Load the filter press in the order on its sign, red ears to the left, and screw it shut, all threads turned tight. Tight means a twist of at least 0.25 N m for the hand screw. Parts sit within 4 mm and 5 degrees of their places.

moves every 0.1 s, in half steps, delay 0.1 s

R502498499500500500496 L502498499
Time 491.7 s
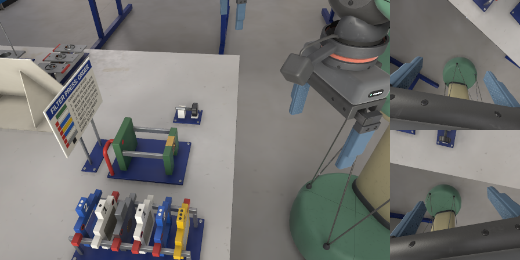C543 R520586457500600500471500596110e554550577 L541577325500600500471500596110e632542240

R497498489
R488502476500502500470
R474508453500504500500
R460514433500508500468
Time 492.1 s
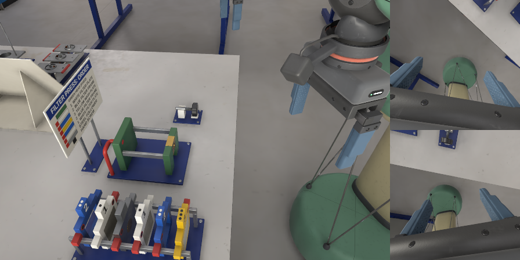C543 R518587454500600500472500596080e552549575 L541577325500600500471500596110e632542240

R449516413500508500500e429480418
R447518408499508502491e429480410
R444518403499508502500e429482404
R445518408499510502500
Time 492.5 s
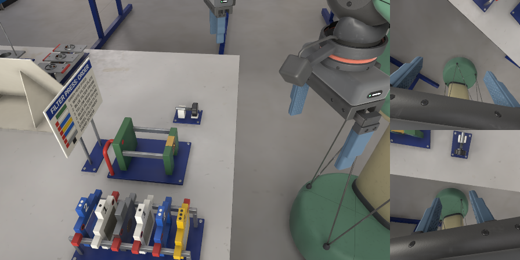C543 R506592435500600500478500598050e537545557 L540578325500600500471500596110e632542240

R443518405499510502500
R445518406499508502500
R443520405500508500500e444498395
R443518407499510502500e450498395
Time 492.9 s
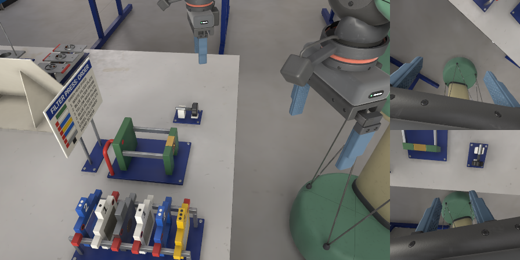C543 R494596415501600501484499599050e526543537 L540578325500600500471500596110e632542240

R443518405499510502500e453504394
R443520407499508502500e455510392 L503496503
R443520407498508501500e460512391
R442520409498510501500e464514390
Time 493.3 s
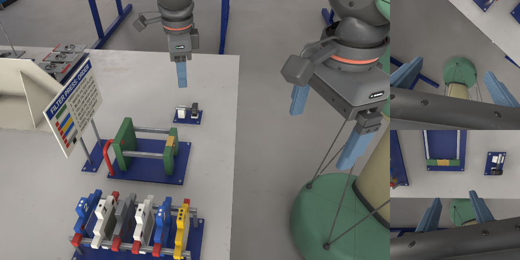C543 R483600398500600501490499599050e519543522 L541577325500600500471500596110e632542240

R443520407499510502500
R444516410499508502500
R444518410499508502500
R444518412498508501500
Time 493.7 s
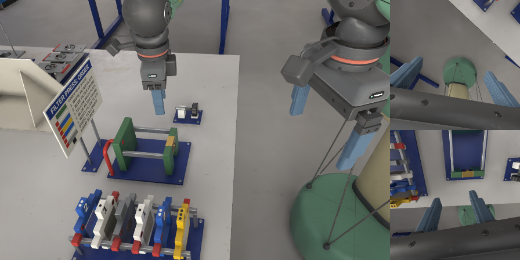C543 R472605378500600501496499600050e513545500 L541578324500600500471500596110e632541240

R442518409498510501500
R442518411499510502500e492524373
R440518409499508502500e496526364
R442518409499508502500
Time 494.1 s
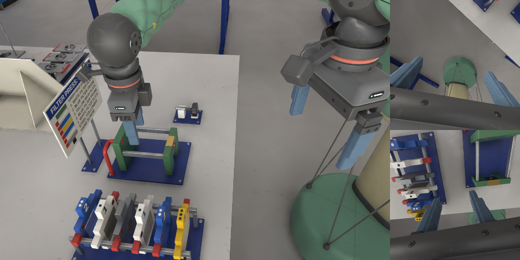C543 R458610356501600501504499600050e511549472 L541578325500600500471500596110e632541240

R444522412499510502500
R445526414499510502500
R446536417499508502500
R455548429499508502500
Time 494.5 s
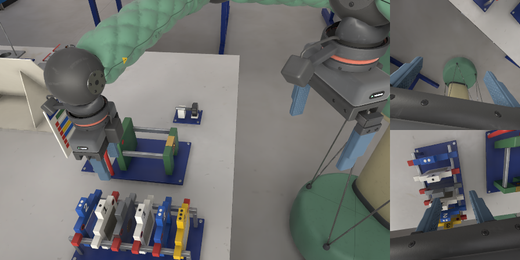C543 R447615340501600501509499600050e512554453 L541577325500600500471500596110e632541240

R469550454
R483542479498504501500
R493526496
R499510504499502502500
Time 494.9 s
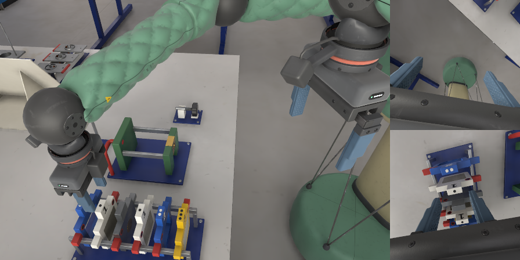C543 R441625331501600500513500599050e515563435 L541578325500600500471500596110e632541240

hold
hold
hold
hold
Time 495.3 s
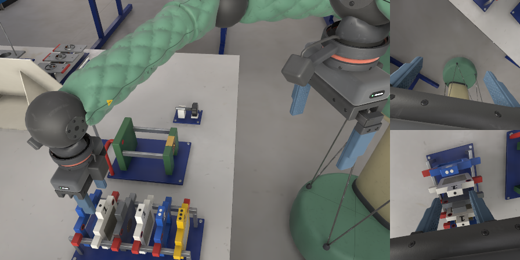C543 R441626330500600500514500599050e515563435 L541577325500600500471500596110e632541240

hold
R502494507
R504494507
hold
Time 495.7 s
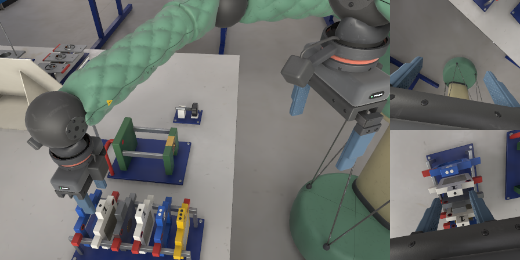C543 R441625331500600500514500599050e515563435 L541578325500600500471500596110e632541240

hold
hold
R501510502
R501526502
R501542502
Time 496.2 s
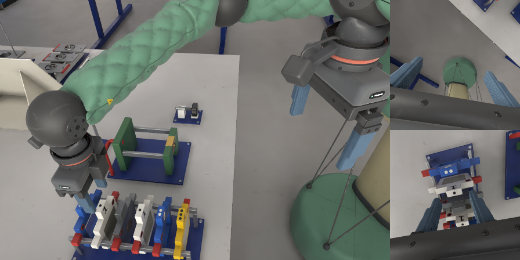C543 R441627331500600500514500599050e515564435 L541577325500600500471500596110e632541240

R501546502
R501544502
R503530503498500499460
R503512503498500499460
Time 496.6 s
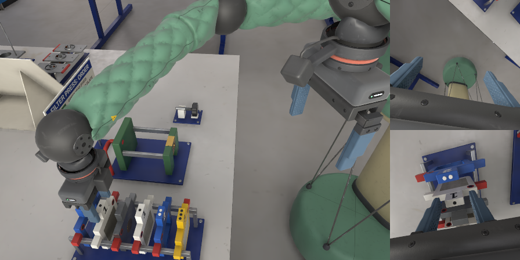C543 R441636331500600501514499599050e515568435 L541578325500600500471500596110e632541240

R503502503500500500460
R503498503500500500469
R503494503
R501480502
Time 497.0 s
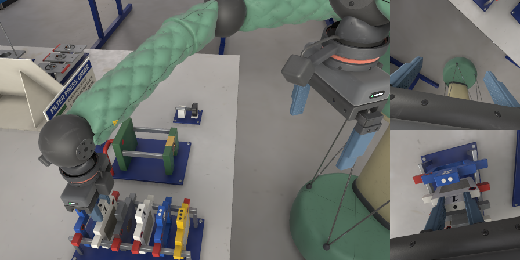C543 R441638331500600500514500599031e515569435 L541577325500600500471500596110e632541240

R501456502
R503424503
R503400505
R503384505
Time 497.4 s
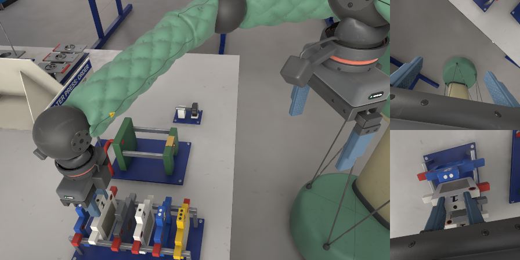C543 R441631331500600500514500599031e515566435 L541578325500600500471500596110e632541240

R502382507500502500500
R505392526500518500500e511454491
R508408548500538500500
R506440568500566500500
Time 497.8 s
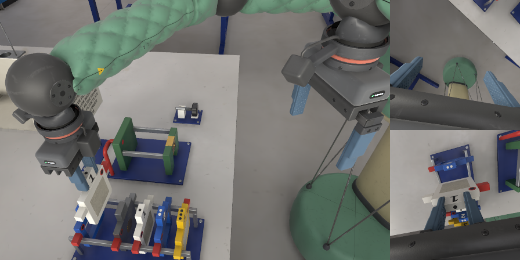C543 R442608332500600500518500598031e516554437 L541578325500600500471500596110e632541240

R509468573500590500500e492474552
R508490575500604500500e491478554
R511494574500608500500e493482556
R511496574500610500500e493490554
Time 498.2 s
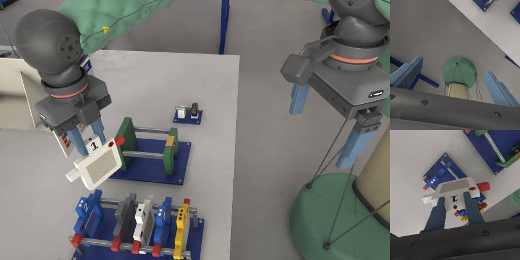C543 R443600346500600500568500573031e514544453 L541577325500600500471500596110e632541240

R511496574500610500500e496490553
R508494575500612500500e498488551
R510496575500612500500e500488552
R510496577500614500500e503484551
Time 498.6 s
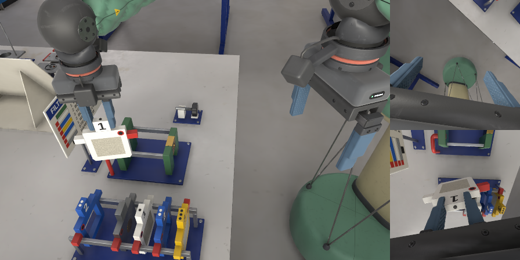C543 R445600360500600500600500503031e513539469 L541577325500600500471500596110e632541240

R509496579500616500500
R510494577500614500500
R510496575500614500500
R510502577500616500500e508484546
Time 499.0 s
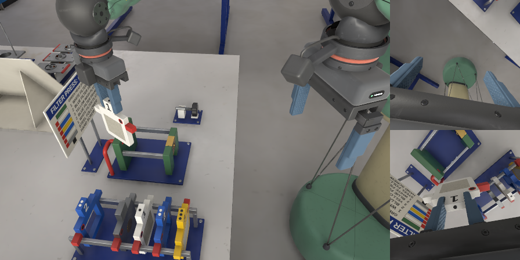C543 R446600378500600500564501423031e516531487 L541577325500600500471500596110e632541240

R509508579500614500500e511484544
R510528569500594500500e504498537
R509556558500564500500e496520528
R504566537500534500500e489532509
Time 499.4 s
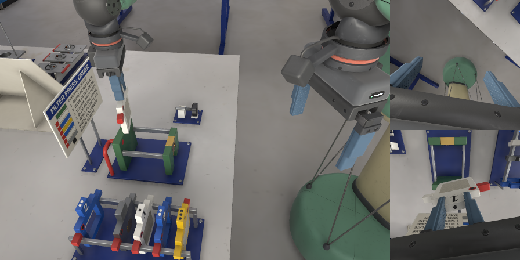C543 R448605392500600500496500400031e518528498 L541577325500600500471500596110e632541240

R502556517e487534494
R501530504e488526484
R504510501500500500500e490518483
hold
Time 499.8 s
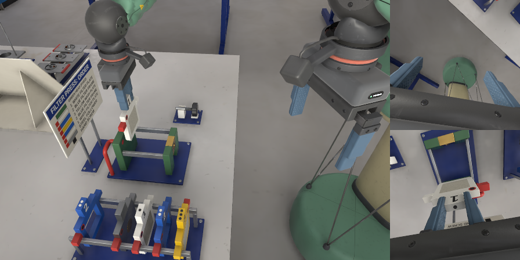C543 R448615395500600500487500401031e517531499 L540578325500600500471500596110e632541240

hold
R501498504
R499512504
R497530503
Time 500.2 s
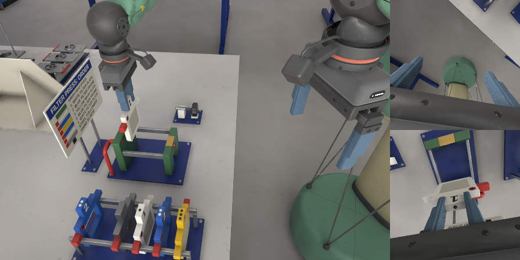C543 R448615396500600500486500401031e517531500 L541577325500600500471500596110e632541240

R493552502
R491568502
R489570503
R490562506
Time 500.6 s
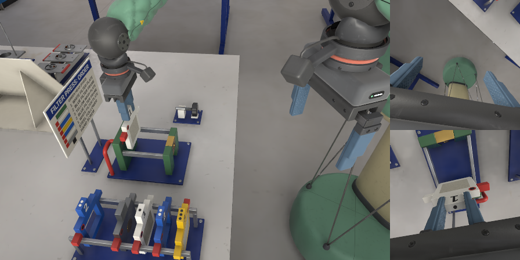C543 R447628395500600501486501401031e514539498 L541578325500600500471500596110e632541240

R491542504
R495530505e490528476
R497514503
R499506502499500502519
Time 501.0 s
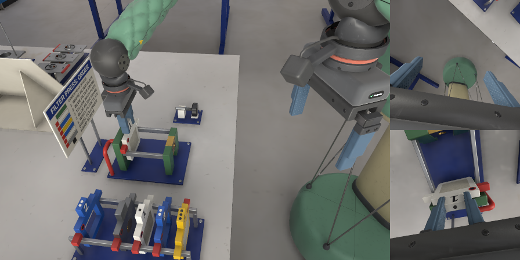C543 R445636396500600500486500401031e513542497 L541578325500600500471500596110e632541240

hold
hold
hold
R503494503
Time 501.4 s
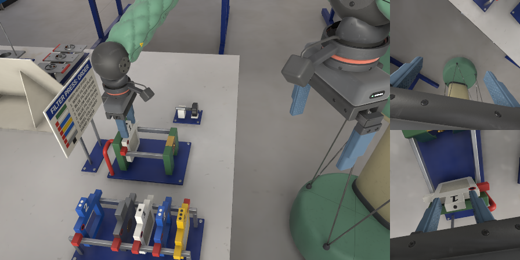C543 R444637396499600500486500401050e513542496 L541577325500600500471500596110e632542240

R503480503
R502458501
R498436485
R493424465
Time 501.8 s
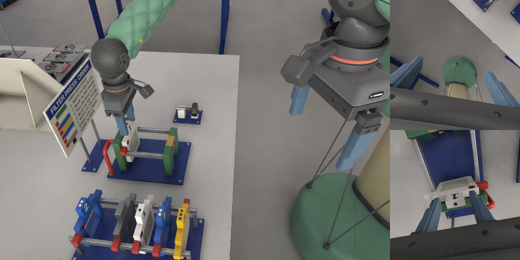C543 R444632396499600500486500401050e514539496 L541578325500600500471500596110e632542240

R490442433
R482466406
R480490391e487528368
R479496390
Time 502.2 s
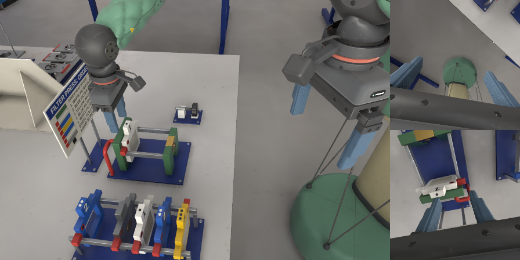C543 R442623383499600500486500401050e513538485 L541577325500600500471500596110e632542240

R478496392500500500500
R479496390
R480498391
R480498391
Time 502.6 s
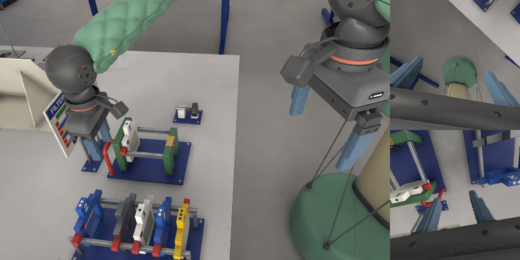C543 R437623360501600501486501401050e513543460 L541578325500600500471500596110e632541240

R483500398
R483502404
R490508433
R496512462
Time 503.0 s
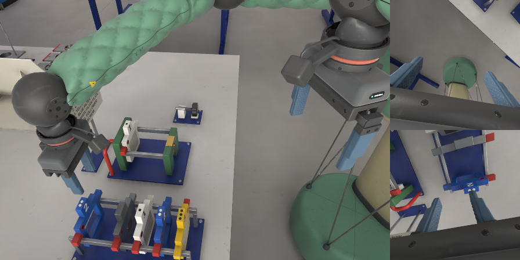C543 R433623338501600501486501401050e518553433 L541578324500600500471500596110e632541240

R498506491
R502498501
R503496505
hold
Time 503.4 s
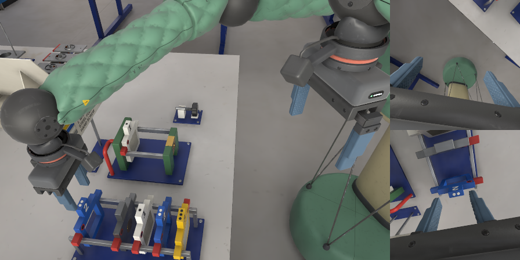C543 R432625332500600501486501401050e520558425 L541577325500600500471500596110e632541240

R503500503
R503512503
R503526505
R503542505
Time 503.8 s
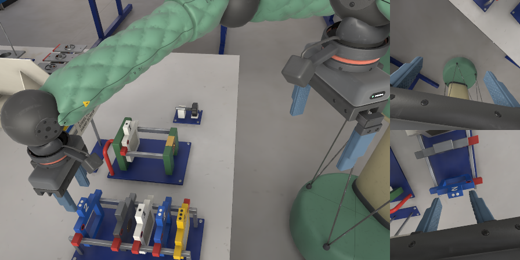C543 R432626332500600501486501401050e520559424 L541578324500600500471500596110e632541240

R503548505
R505542505
R505528505
R505514505
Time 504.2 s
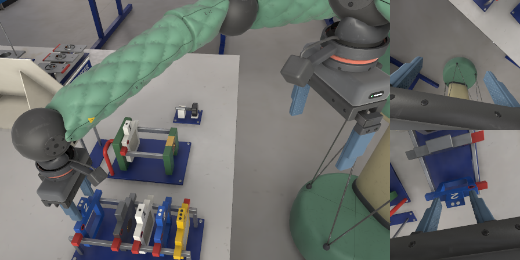C543 R431636332500600501486501401050e520564423 L541578325500600500471500596110e632541240

hold
hold
R503496505498498499460
R503496505498498499460
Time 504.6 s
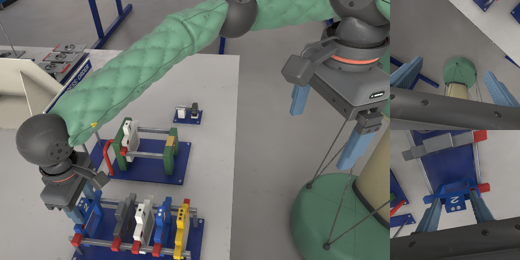C543 R432638332500600500486500401050e520565424 L541577325500600500471500596110e632541240

R503496505500500500460
R505496504500500500468
R505492504
R505478505
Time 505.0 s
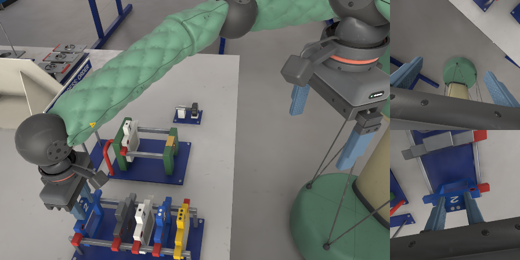C543 R431638332501600500487500401031e520565424 L541578325500600500471500596110e632541240

R505456505
R505428505
R505404505
R506388510
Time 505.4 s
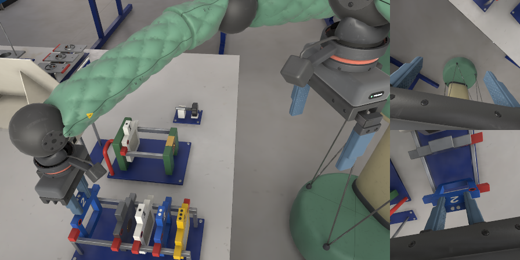C543 R431630332501600500487500401031e520561424 L541578325500600500471500596110e632541240

R507388519
R514400545e501448525
R525426575500502500500e485440575
R530448602
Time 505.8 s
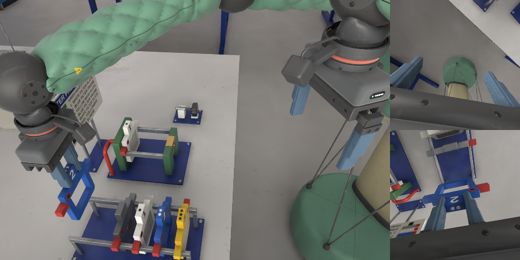C543 R433608337500600500487500401031e519543437 L541578324500600500471500596110e632541240

R536474610
R537490614
R538498610
R538498610
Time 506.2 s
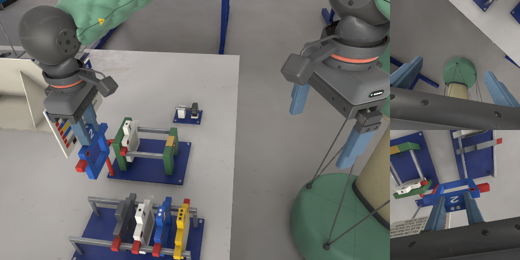C543 R439603356500600500486500401031e516534459 L541577325500600500471500596110e632541240

R537500612
R537504614e503492601
R536514612e507496595
R533534598
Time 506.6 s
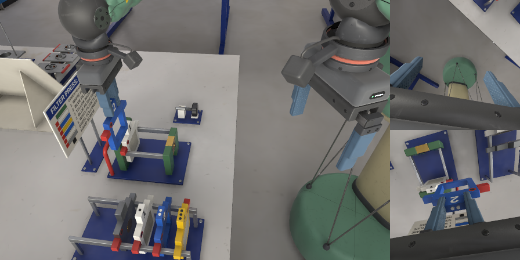C543 R447603381500600500486500401031e517527490 L541577325500600500471500596110e632541240

R527550576
R516554548
R507542521
R502522507
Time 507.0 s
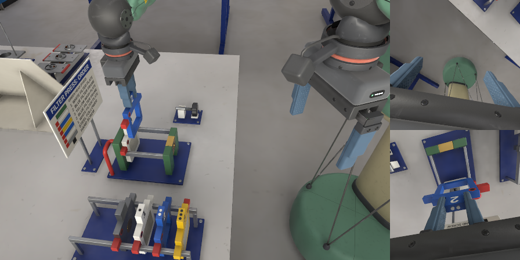C543 R451612394500600500486500401031e518529500 L541577325500600500471500596110e632541240

hold
hold
hold
hold
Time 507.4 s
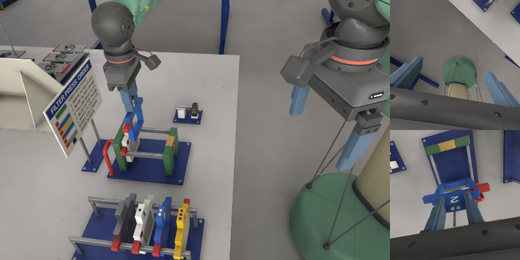C543 R452615395500600500486500401031e518531501 L541578325500600500471500596110e632541240

hold
R502498501
R502498499
hold
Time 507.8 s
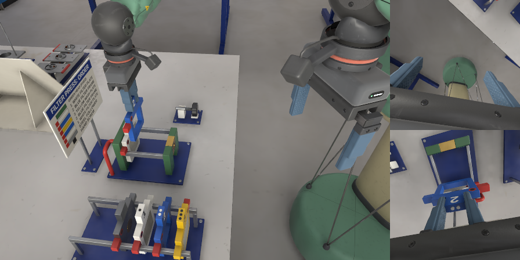C543 R452615395500600500486500401031e517531500 L541578325500600500471500596110e632541240

hold
hold
R499512504
R497530503
R495554503500498500500
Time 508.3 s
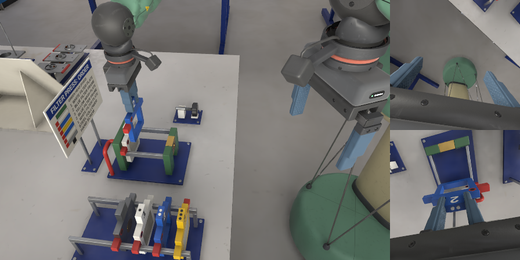C543 R451617395500600500486500401031e517533500 L541577325500600500471500596110e632541240

R493570504
R490572506
R490562506e484542475
R491544504
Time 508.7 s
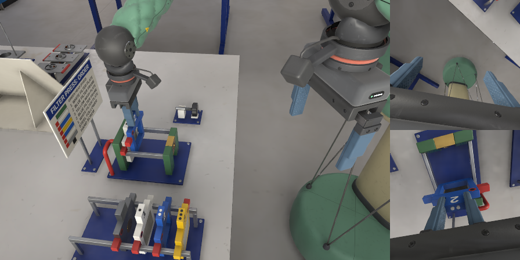C543 R450630395501600500487500401031e515538499 L541578325500600500471500596110e632541240

R493530504
R497516503
R499506502498500501519
R501500502
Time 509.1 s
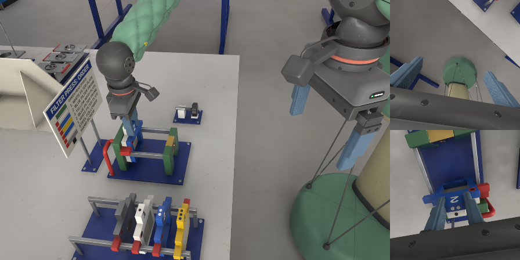C543 R448637395500600500487500401031e514542497 L541577325500600500471500596110e632541240

R501498504500500500500
hold
R501494502
R501478502
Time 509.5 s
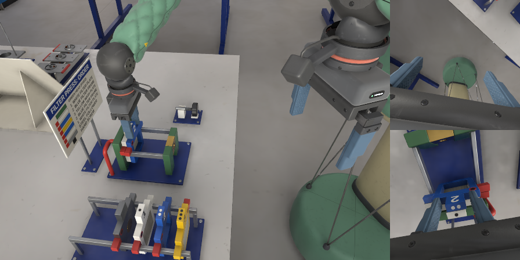C543 R448638395500600500487500401050e513542497 L541577325500600500471500596110e632541240

R504458499
R510434486
R520424466
R537440435e500478442
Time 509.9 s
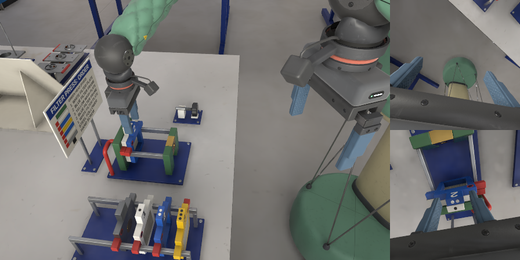C543 R449628393500600500487500401050e515537497 L541577325500600500471500596110e632541240

R549468412
R555490399
R555496397
R555498397
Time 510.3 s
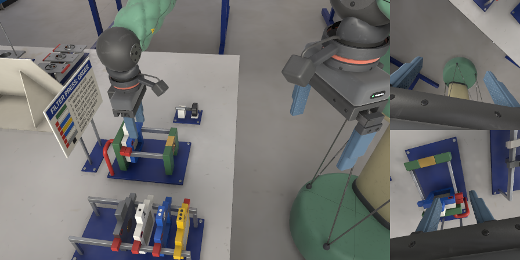C543 R459623375500600500487500401050e515534482 L541578324500600500471500596110e632541240

R554496401
R557498398e501510399
R555496399
R555496397
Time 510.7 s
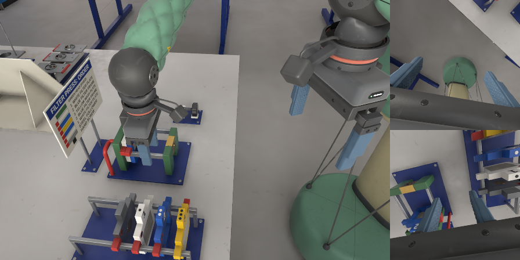C543 R470623353500600500487500401050e516533465 L541577325500600500471500596110e632541240

R554498401500502500500
R553500405
R550502410
R536506437
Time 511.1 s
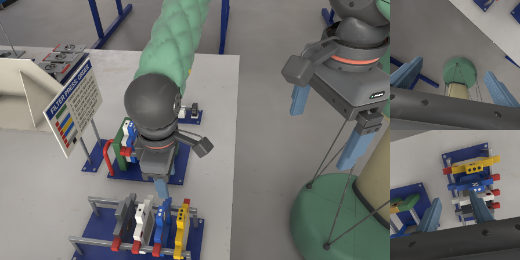C543 R479623334500600500486500401050e517534452 L541578325500600500471500596110e632541240

R523510461
R511508484
hold
hold
